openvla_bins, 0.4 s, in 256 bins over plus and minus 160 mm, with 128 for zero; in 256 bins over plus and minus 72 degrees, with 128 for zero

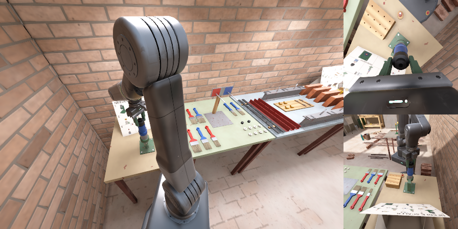R -188 42 687, 1 76 65, -54 56 -64, 46. Base. Camera 768, 0 -75 -66

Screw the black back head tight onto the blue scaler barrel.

128 128 128 128 127 127 141 128 128 128
